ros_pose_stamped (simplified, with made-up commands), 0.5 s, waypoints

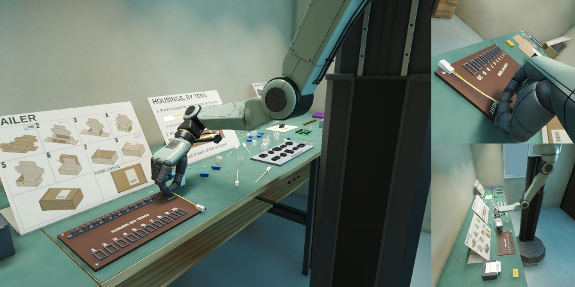R 208 -462 802, 24 2 -97, 96 12 24, 0, tips 23 49 128, 25 63 130, 8 54 75, -14 51 67. Base. Camera 701 134 1157, -74 -62 -26, -64 77 -2
pose: {position: {x: 0.2082, y: -0.4616, z: 0.8018}, orientation: {x: 0.658, y: 0.743, z: 0.087, w: 0.084}}
gripper: {position: 0.0000}
thumb: {thumb_x: 0.0228, thumb_y: 0.0495, thumb_z: 0.1283}
index: {index_x: 0.0254, index_y: 0.0633, index_z: 0.1302}
middle: {middle_x: 0.0083, middle_y: 0.0538, middle_z: 0.0754}
ring: {ring_x: -0.0136, ring_y: 0.0513, ring_z: 0.0672}
base: {forward: 0.0000, left: 0.0000, turn_left: 0.000}

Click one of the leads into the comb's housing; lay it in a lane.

pose: {position: {x: 0.2074, y: -0.4674, z: 0.8017}, orientation: {x: 0.659, y: 0.743, z: 0.085, w: 0.084}}
gripper: {position: 0.0005}
thumb: {thumb_x: 0.0244, thumb_y: 0.0603, thumb_z: 0.1221}
index: {index_x: 0.0270, index_y: 0.0545, index_z: 0.1243}
middle: {middle_x: 0.0083, middle_y: 0.0530, middle_z: 0.0761}
ring: {ring_x: -0.0136, ring_y: 0.0505, ring_z: 0.0677}
